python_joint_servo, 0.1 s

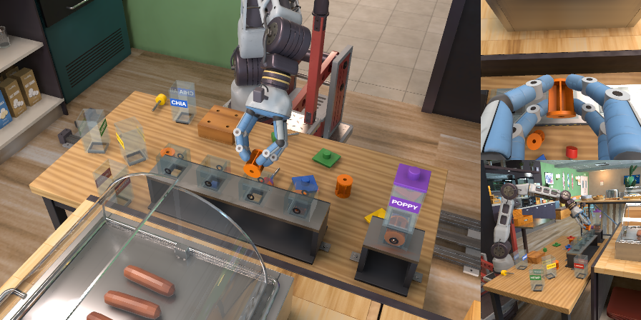R joints -38 12 94 -29 43 137, 870 324 215, 63 8 -77, 11 -99 0, 14, tips 18 -16 145, 18 14 145, -18 18 147, -18 -18 147. Torso joints 165. Base. Camera 1538 699 865, -65 -40 -65, -52 86 -1
arm.servo_j([-0.658, 0.207, 1.637, -0.498, 0.749, 2.390])
arm.gripper.move(0.014)
arm.move_thumb(0.018, -0.016, 0.145)
arm.move_index(0.018, 0.014, 0.145)
arm.move_middle(-0.018, 0.018, 0.147)
arm.move_ring(-0.018, -0.018, 0.147)
torso.move(0.165)
base.move(0.000, 0.000, 0.000)

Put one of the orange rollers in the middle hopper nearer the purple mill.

arm.servo_j([-0.659, 0.210, 1.657, -0.515, 0.727, 2.408])
arm.gripper.move(0.000)
arm.move_thumb(0.018, 0.002, 0.137)
arm.move_index(0.018, -0.011, 0.132)
arm.move_middle(-0.018, -0.015, 0.130)
arm.move_ring(-0.018, 0.015, 0.130)
